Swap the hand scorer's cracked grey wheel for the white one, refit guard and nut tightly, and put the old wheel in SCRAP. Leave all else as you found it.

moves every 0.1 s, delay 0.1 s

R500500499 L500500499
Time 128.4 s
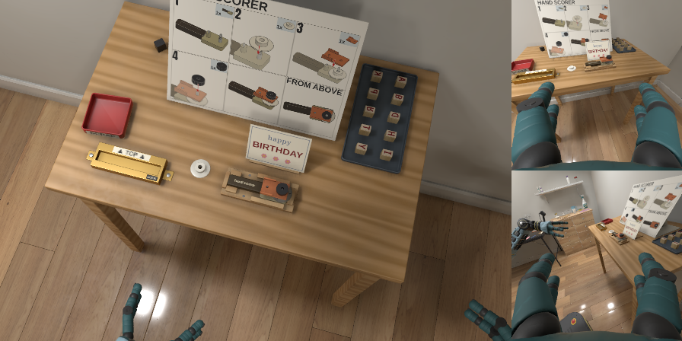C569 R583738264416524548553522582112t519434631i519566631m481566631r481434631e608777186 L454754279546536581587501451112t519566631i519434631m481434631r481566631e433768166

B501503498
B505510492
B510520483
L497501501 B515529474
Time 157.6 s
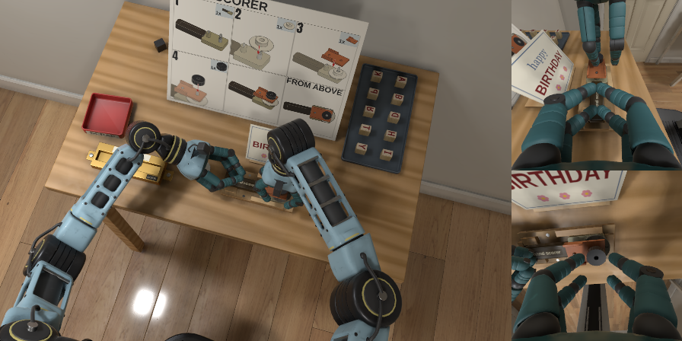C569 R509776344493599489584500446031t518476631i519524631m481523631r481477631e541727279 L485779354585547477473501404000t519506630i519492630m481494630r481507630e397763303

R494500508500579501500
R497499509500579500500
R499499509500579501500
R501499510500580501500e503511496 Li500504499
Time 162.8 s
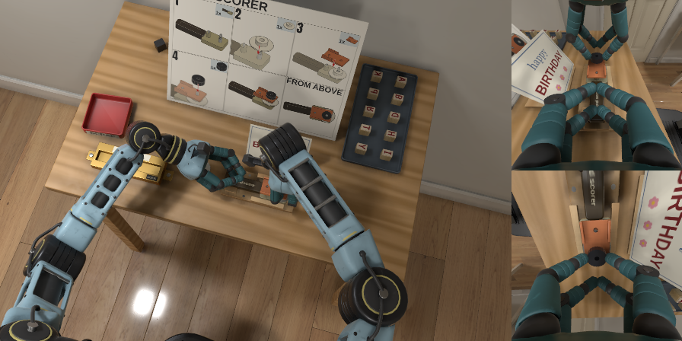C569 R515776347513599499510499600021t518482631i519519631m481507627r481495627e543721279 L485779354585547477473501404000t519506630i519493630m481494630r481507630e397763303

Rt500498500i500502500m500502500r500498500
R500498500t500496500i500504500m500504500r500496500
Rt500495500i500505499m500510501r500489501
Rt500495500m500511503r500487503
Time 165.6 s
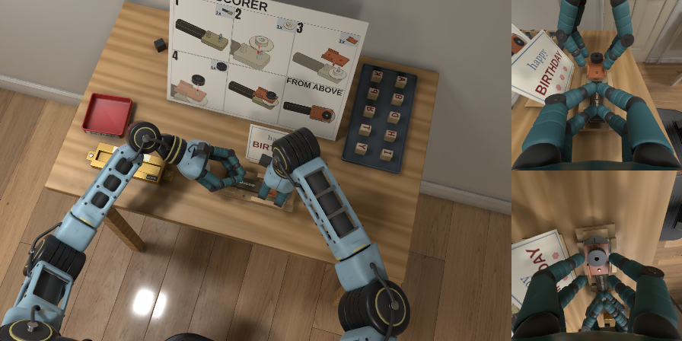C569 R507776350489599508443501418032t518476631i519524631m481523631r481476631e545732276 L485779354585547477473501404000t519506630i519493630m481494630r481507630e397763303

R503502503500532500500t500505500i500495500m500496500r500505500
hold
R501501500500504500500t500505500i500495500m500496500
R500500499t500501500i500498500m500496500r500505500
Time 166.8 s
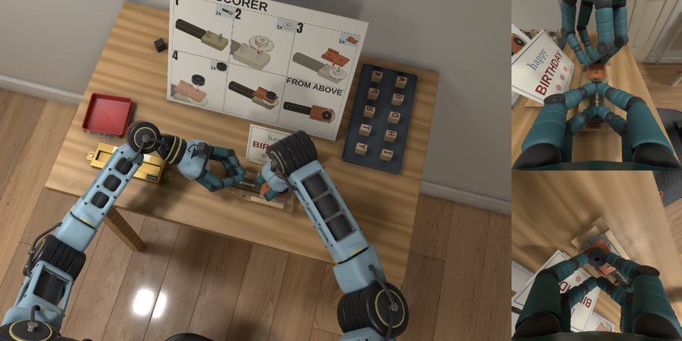C569 R508776350490599510429500430021t518482631i519519631m481506627r481494627e545733276 L485779354585547477473501404000t519506630i519492630m481494630r481507630e397763303

R496500490500425500500
R497499489500422500500
R499499488500421500500
R502500488500421500500
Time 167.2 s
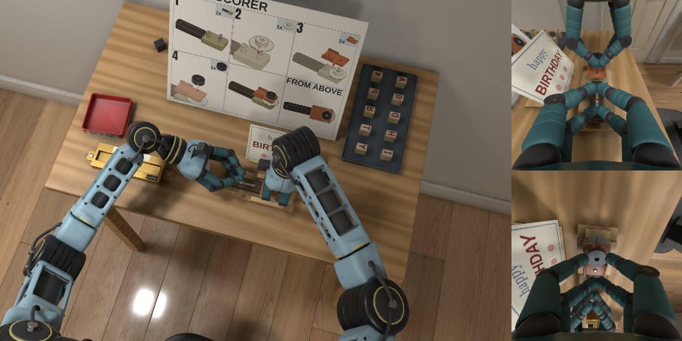C569 R506776347486599500504500400021t518482631i519519631m481506627r481494627e544730277 L485779354585547477473501404000t519506630i519492630m481494630r481507630e397763303

R505500489500421500500
R507500490500421500500
R508499492500421500500
R510499494500421500500
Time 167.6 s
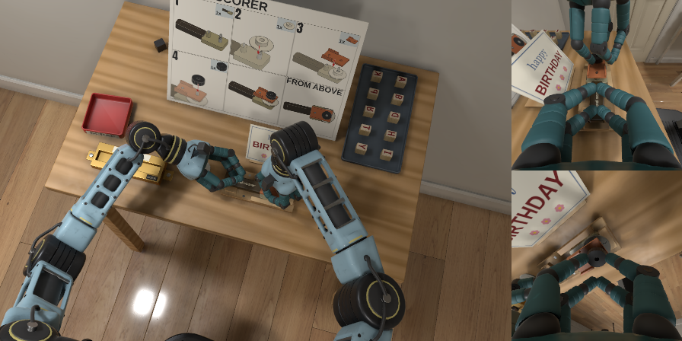C569 R508776344491599489578500438021t518482631i519519631m481506627r481494627e541726279 L485779354585547477473501404000t519506630i519492630m481494630r481507630e397763303

R511499496500421500500
R511500498500421500500e494494503
R511500500500422500500e497495501
R511500502500422500500e499496501
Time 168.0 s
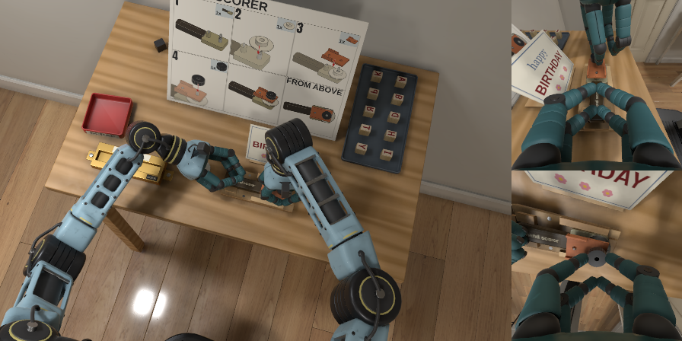C569 R511776343502599487598500519021t518482631i519519631m481506627r481494627e540724280 L485779354585547477473501404000t519506630i519492630m481494630r481507630e397763303

R510500504500421499500e502495500
R509499506500421499500e504495499 Li500504499
R507499508500421500500
R505499509500421500500
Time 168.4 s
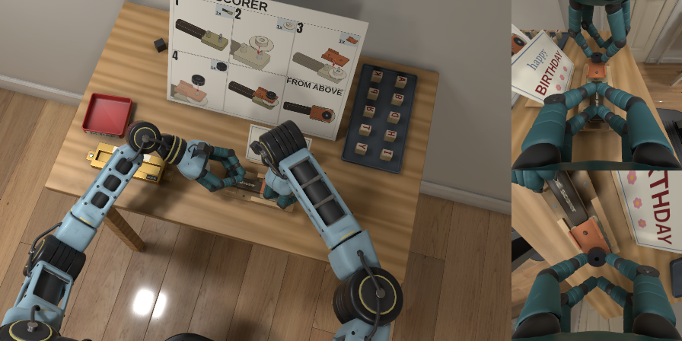C569 R515776345512599494550499587021t518482631i519519631m481506627r481494627e541722279 L485779354585547477473501404000t519506630i519493630m481494630r481507630e397763303

R503500509500425500500
R501497507500445500500
R500495504500468500500
R500494501
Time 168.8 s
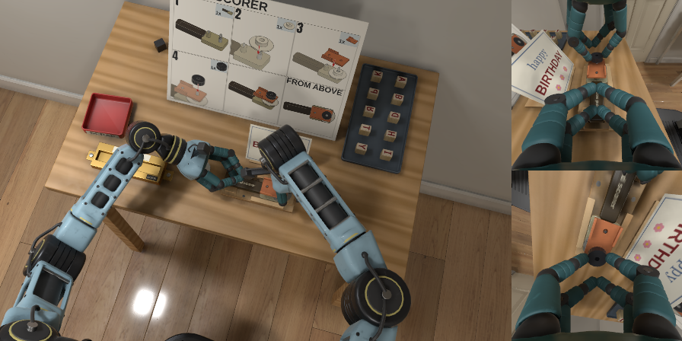C569 R515776348513599502485500599021t518482631i519519631m481506627r481494627e544721279 L485779354585547477473501404000t519506630i519493630m481494630r481507630e397763303

hold
hold
hold
hold
R501493499 L500498499
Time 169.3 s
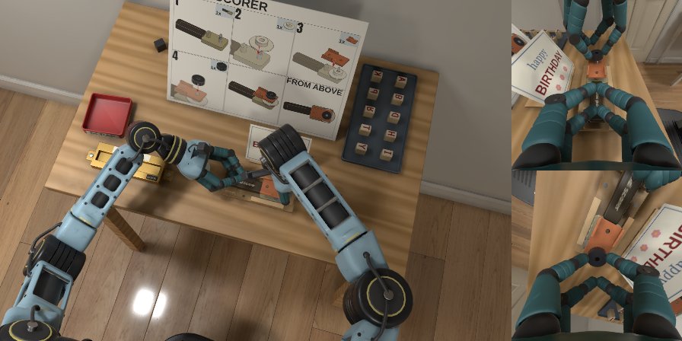C569 R515775348513599503482500598021t518482631i519519631m481506627r481494627e544720279 L485779354585547477473501404000t519506630i519493630m481494630r481507630e397763303

R503487499 L501492499i500503498
R510482497500501500500 L506485498t500506501i500496500m500496501r500504501
R519480493500503500500 L512479495t500519502i500482502m500482502r500517502
R533480487500510500500 L524479491t500527501i500474501m500474501r500525501
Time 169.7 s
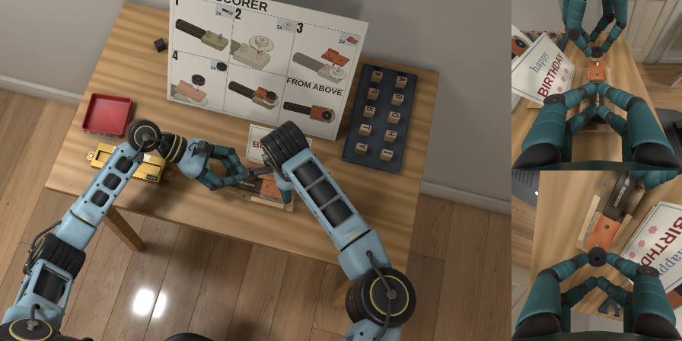C569 R517771348513599503482500598021t518482631i519520631m481506627r481494627e545719279 L486777355585548477474500404001t519509631i519491630m481492630r481509630e397762304

R546481483500518500500 L536481488500500502500t500522500m500477500
R557483480500523500500 L546486486t500512499
R560485479500524500500 L548489486501500503500t500503499i500495499m500494499
R552488482500519500500 L540495488
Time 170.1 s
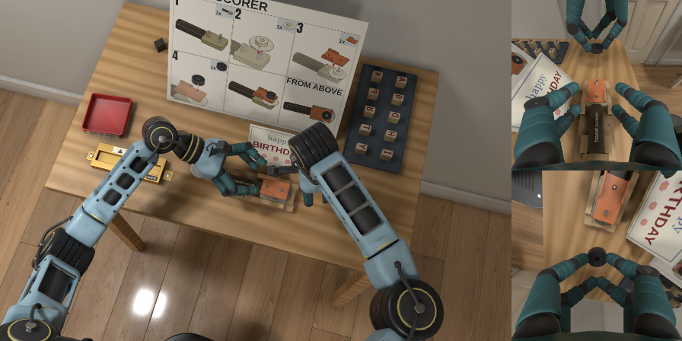C569 R533765342513599501504499600021t518482631i519520631m481506627r481494627e557716272 L499771351584549477473500404050t519534631i519467631m481468631r481532631e404761307

R538492486499514500500 L528499491
R521495491 L515502494
R509498495499504499500 L506502497i500501500m500501500
Lt500499500r500499500
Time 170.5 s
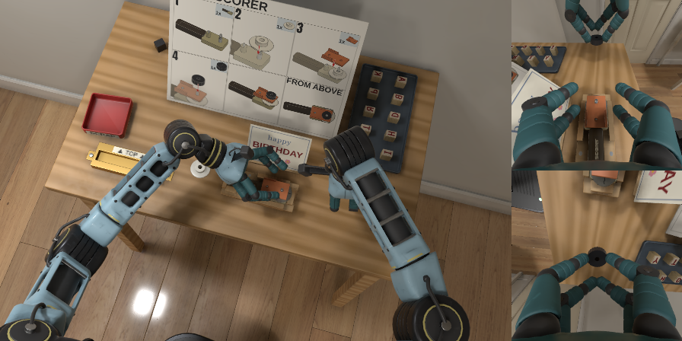C569 R543763339513599498516500599021t518482631i519520631m481506627r481494627e563716268 L506771349583551477473500404050t519533631i519467631m481467631r481533631e408760307

hold
hold
R500499499
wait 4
R499500499
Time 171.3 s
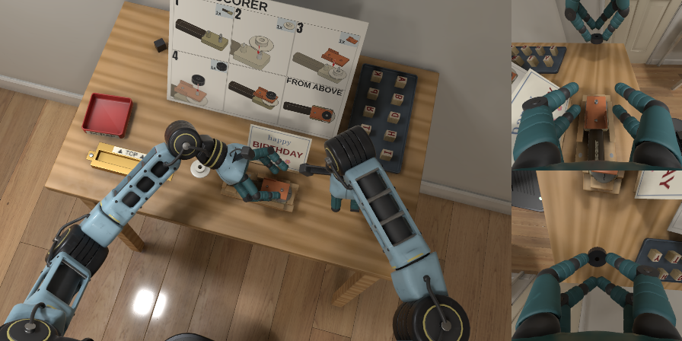C569 R543763339514599498516500599021t518482631i519520631m481506627r481494627e562715268 L506771349583550477473500404048t519532631i519468631m481468631r481532631e408760307

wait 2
L498503500500501500500
L498507501
L498511501
L499513500e505504497
Rt500513496i500478491 L499512500
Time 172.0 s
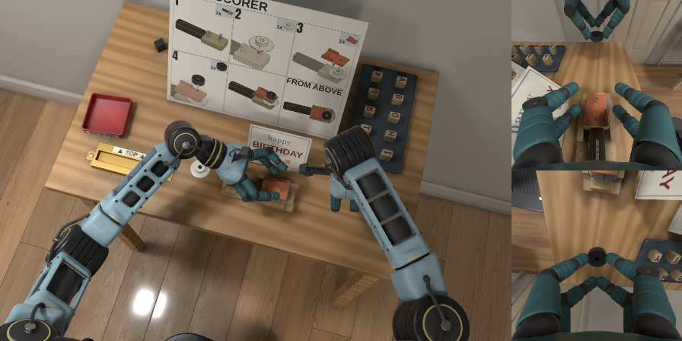C569 R543763339514599498516500599021t518482631i519520631m481506627r481494627e562715268 L506773349583550476472500404048t519532631i519468631m481468631r481532631e409761307

L499510499
L499507499
hold
hold
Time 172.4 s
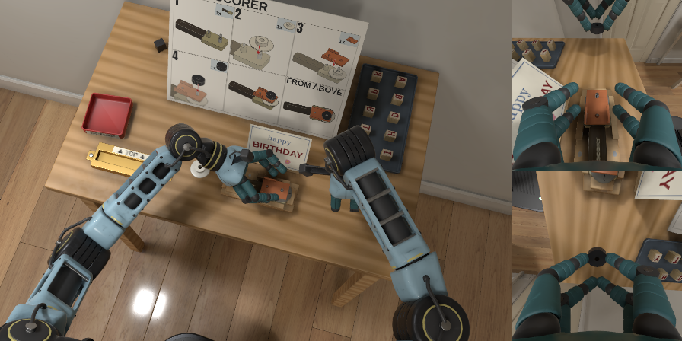C569 R543763339514599498516500599021t518482631i519519631m481506627r481494627e562716268 L505777349583550476472500404048t519532631i519468631m481468631r481532631e409762306

hold
Lt500489500i500511500m500511500r500490500
Lt500491499i500513498m500513498r500487498
Lt500497500i500503500m500503500r500496500
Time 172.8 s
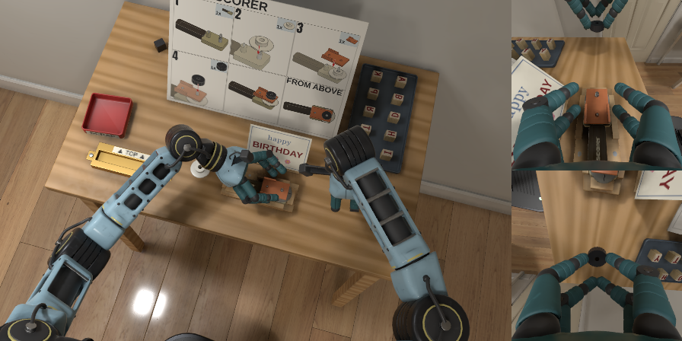C569 R543763339514599498516500599021t518482631i519519631m481506627r481494627e562716268 L505777349583550476473500404039t519527631i519472631m481472631r481528631e409762306

Lt500498500i500503500m500502500r500498500
Lt500486496i500519494m500522493r500478493
Lt500473489i500538481m500540481r500460480
Lt500471484i500542472m500547470r500453470
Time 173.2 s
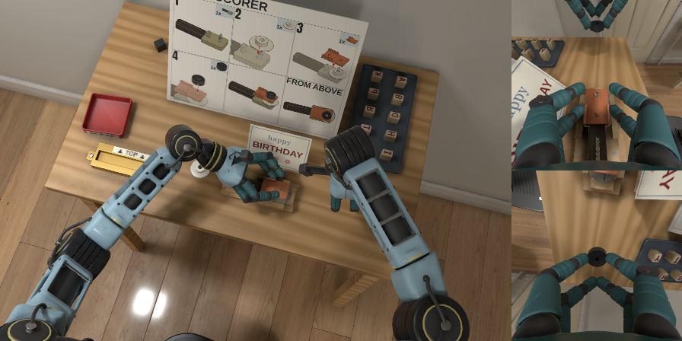C569 R543763339514599498516500599021t518482631i519519631m481506627r481494627e562716268 L505777349583550476473500404015t519517629i519485628m481476631r481524631e409762306

Lt500510504i500486505m500502500r500497500
R499499499 L500497499t500515506m500502500
L500494499i500480508m500503500r500496500
L500489499m500505500
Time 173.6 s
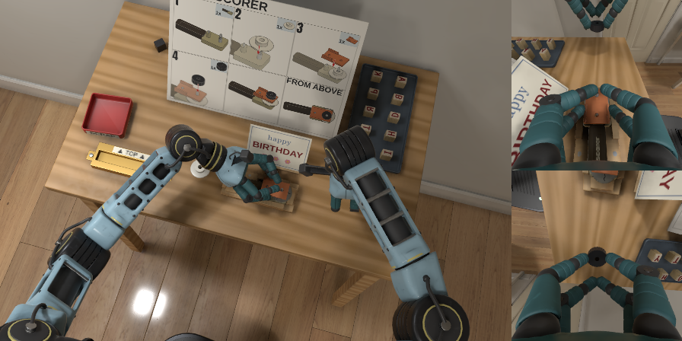C569 R543763339514599498516500599021t518482631i519519631m481506627r481494627e562716268 L505777349583550476473500404018t519519630i519485629m481475631r481526632e409762306

L499485499m500506500r500493500
L499485499t500500501i500499500m500507499r500493499
L500489499r500492499
L500494499t500499500m500508498r500492498
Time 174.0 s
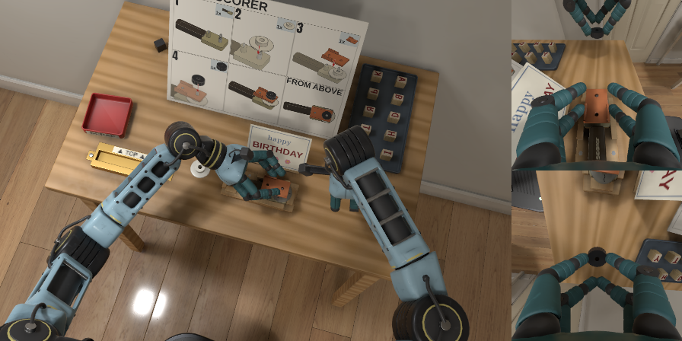C569 R543763339514599498516500599021t518482631i519519631m481506627r481494627e562716268 L505773349583551476473500404028t519522631i519478631m481475632r481525632e409761307

Lm500509498r500491497
hold
Li500500501m500510498r500490498
Lm500511497r500489497
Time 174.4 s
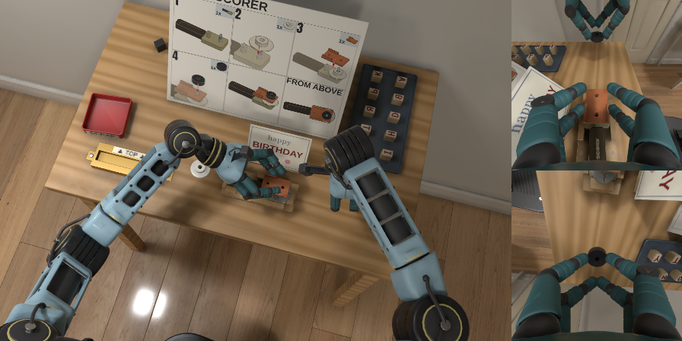C569 R543763339514599498516500599021t518482631i519519631m481506627r481494627e562716268 L505772349583550476473500404027t519521631i519478631m481475632r481525632e409761307

hold
L499499498m500512497r500488497
L496498495500499500500m500513497
L490496490500497500500m500513496r500487496
L480494480500492500500m500514496
L471495470500488500500r500486496
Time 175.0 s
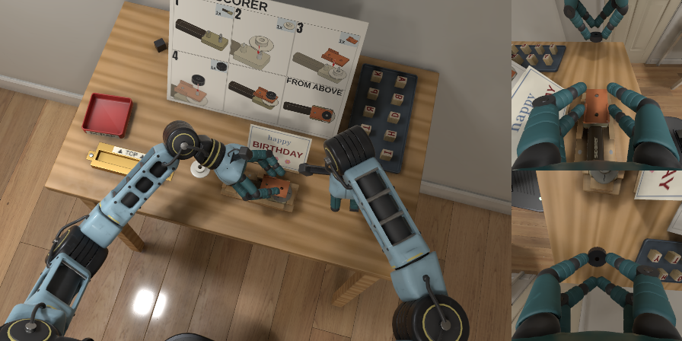C569 R543763339514599498516500599021t518482631i519519631m481506627r481494627e562716268 L504771348583551478474500403027t519521631i519478631m481475632r481524632e405762305

L463505461500485500500m500515496e448522459
L460517457499484499500m500515495r500485495e445522449
L465528462499486499500m500516495
L474534470499490499500r500484495
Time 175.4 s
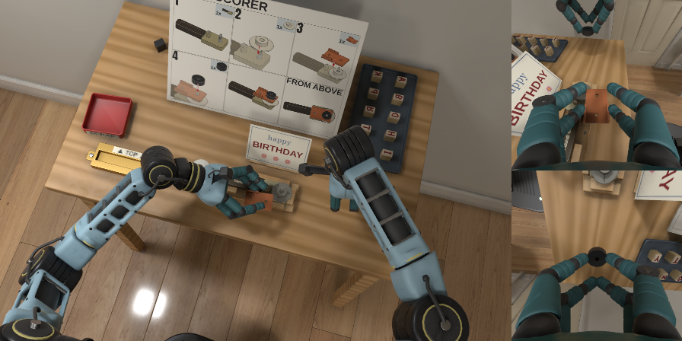C569 R543763339514599498516500599021t518482631i519519631m481506627r481494627e562716268 L493773337586550492491500400027t519521631i519478631m481475632r481524632e388769291

L485532482m500517495
L493527491500498500500r500483495
L497519496m500518494
L499514498r500482495
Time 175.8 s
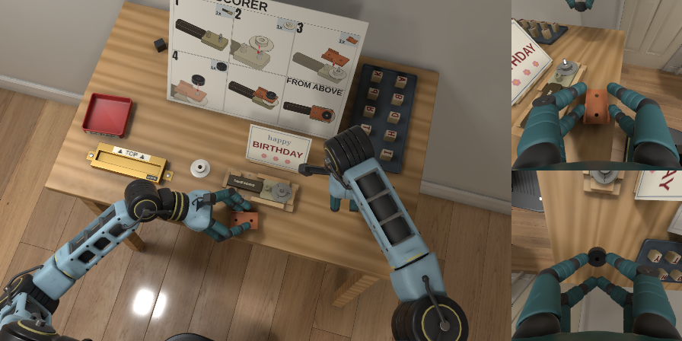C569 R543763339514599498516500599021t518482631i519519631m481506627r481494627e562716269 L488782332587550498497500400027t519521631i519478631m481476632r481524631e383771284

Lm500519494
Lt500506500i500494500m500513495r500487496
L499500499t500513500i500488500m500505496r500495497
L499499499m500503497r500497497
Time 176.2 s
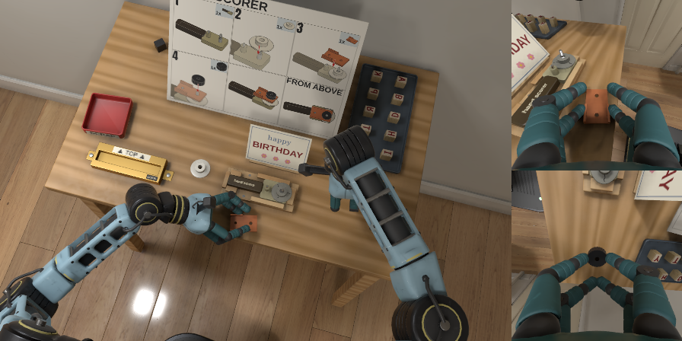C569 R543763339514599498516500599021t518482631i519519631m481506627r481494627e562716269 L488786331587550498497500400032t519525631i519476632m481476631r481525631e383771283

Lt500507500m500502497r500498497
Lm500501498r500499498
Lm500499499r500501499
Lm500498500r500502500
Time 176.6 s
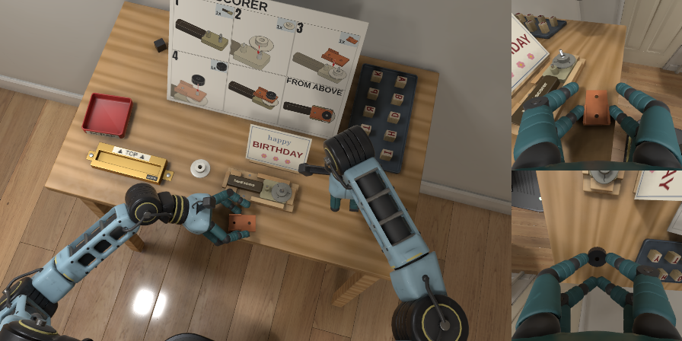C569 R543763339514599498516500599021t518482631i519519631m481506627r481494627e562716269 L487786331587550498497500400050t519534631i519467631m481474629r481526629e382771283

Lm500497501r500503501
Lm500495502r500505502
Lm500494502r500506502
Lr500505501
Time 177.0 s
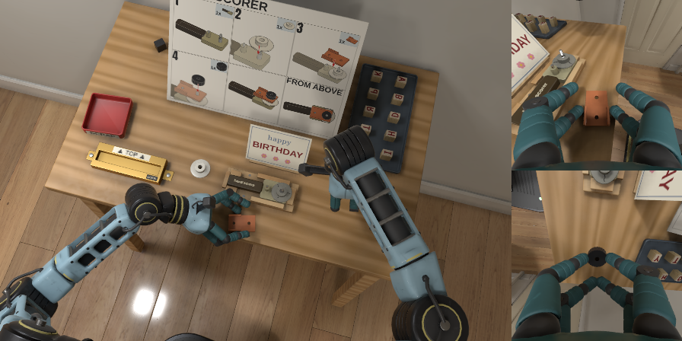C569 R543763339514599498516500599021t518482631i519519631m481506627r481494627e562716269 L487786331587550498497500400051t519534631i519467631m481471630r481529630e382771283

Lm500497501
Lm500498500r500502500
hold
Lm500499500
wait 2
L500493499
L501486500t500495500i500505500m500505500r500495500
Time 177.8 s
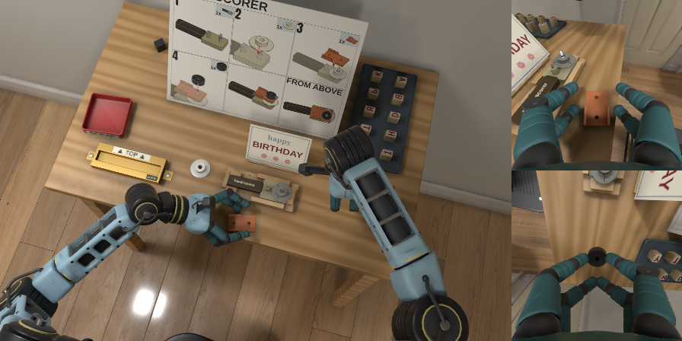C569 R543763339514599498516500599021t518482631i519519631m481506627r481494627e562716269 L487786331587550498497500400051t519534631i519467631m481466631r481534631e382771283

L503478501
L507473504500499501500t500495500i500505500m500505500r500495500
L515466508500494502500t500496499i500506498m500506499r500495499e517498517
L524462514499488504500t500488497i500518495m500517496r500483496e528499523
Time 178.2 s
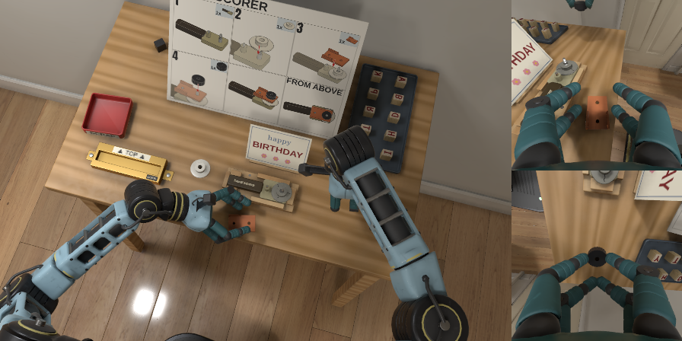C569 R543763339514599498516500599021t518482631i519519631m481506627r481494627e562716269 L488780332586550498498500400042t519529631i519471632m481470631r481530631e383770286

L537460523499482507500t500496499i500507498m500506499r500494499e545498530
L549463530499479508500t500502501i500496501m500497501r500503501
L552478533499479508500t500506502
L548496531500481507500
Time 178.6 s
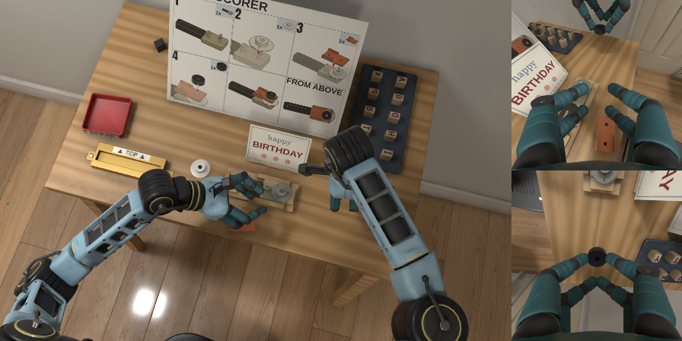C569 R543763339514599498516500599021t518482631i519519631m481506627r481494627e562716269 L500768340581557512516499401031t519525630i519477630m481477630r481524630e400769297

L534510521500487504500
L519516512r500501500
L508514504
hold
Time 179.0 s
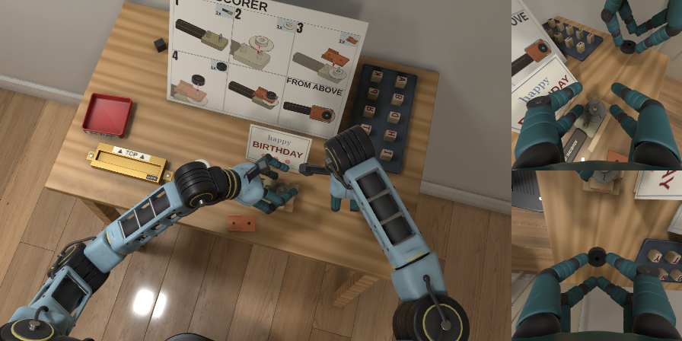C569 R543763339514599498516500599021t518482631i519519631m481506627r481494627e562716268 L511770347576561522528499404038t519527631i519473631m481473631r481527631e408767299

hold
hold
hold
hold
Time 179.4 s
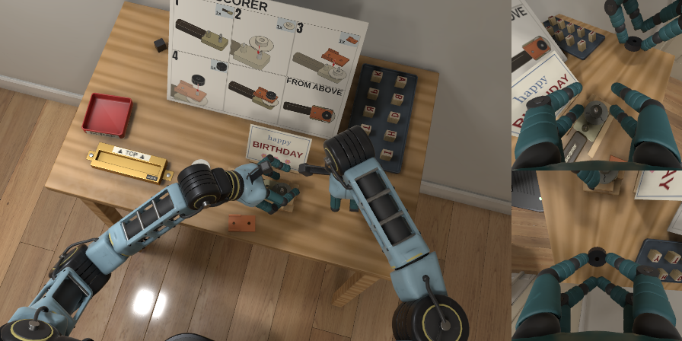C569 R543763339514599498516500599021t518482631i519519631m481506627r481494627e562716268 L511772347576560523529500404038t519527631i519473631m481473631r481528631e408768299

hold
L499505499500499501500
L499510500
L499515500
L499517500e500505493
L499516499
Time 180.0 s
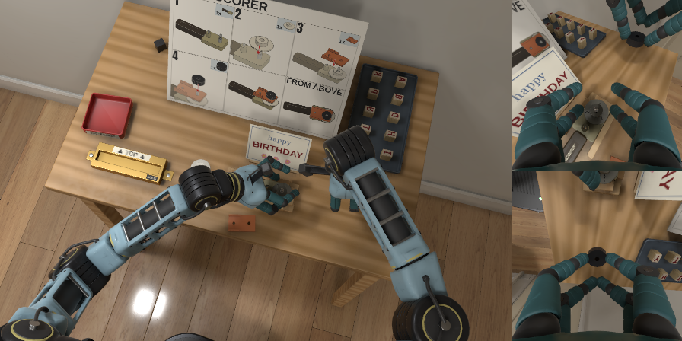C569 R543763339514599498516500599021t518482631i519519631m481506627r481494627e562716268 L511774348575561524530500405038t519527631i519473631m481473631r481528631e408768298

L499513499
L499508499
hold
hold
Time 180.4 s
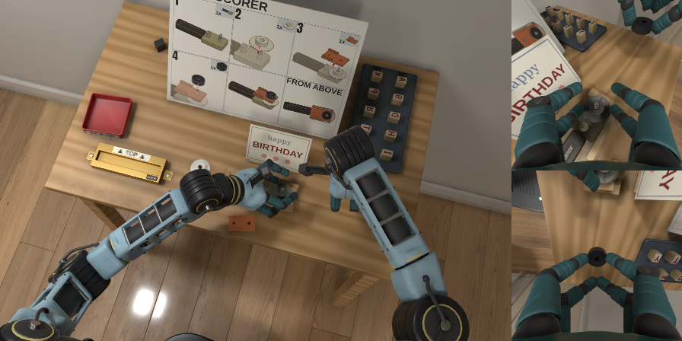C569 R543763339514599498516500599021t518482631i519519631m481506627r481494627e562716268 L511779348575561524530500405038t519527631i519473631m481473631r481528631e408770296

hold
Lt500495500i500505500m500505500r500495500
hold
Lt500494500m500505500r500495500
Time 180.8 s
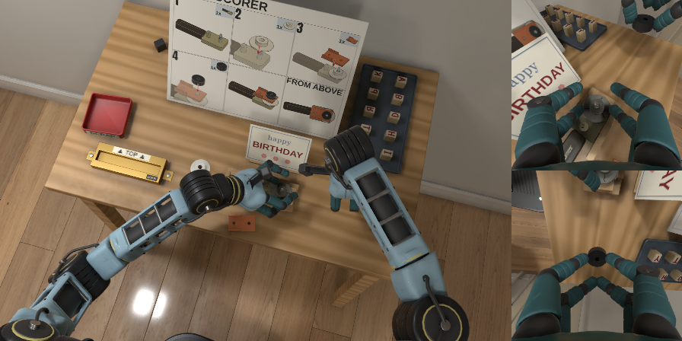C569 R543763339514599498516500599021t518482631i519519631m481506627r481494627e562716268 L511779348575561524530500405032t519524631i519476631m481475631r481525631e408770296

Lt500495500i500505500m500505500r500495500
Li500505500m500505500r500495500
Lt500496499i500505499m500505499r500495499
Lt500490496i500515495m500516494r500484494
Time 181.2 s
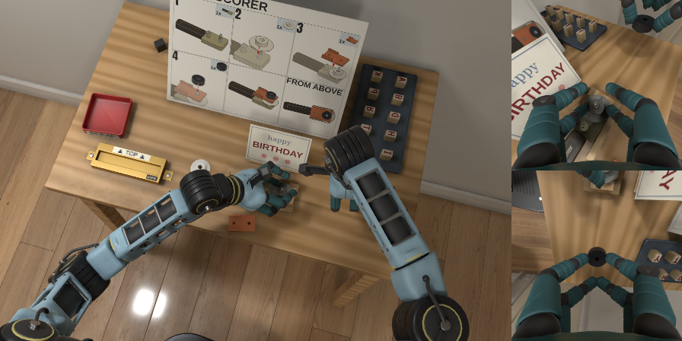C569 R543763339514599498516500599021t518482631i519519631m481506627r481494627e562716268 L511779348575561524530500405022t519519631i519481631m481478631r481522631e408770296

Lt500484493i500523490m500526489r500474489
Lt500488495i500518492m500524490r500476490
L500499499t500508503i500490504m500503500r500496500
L500497499m500504500r500495500
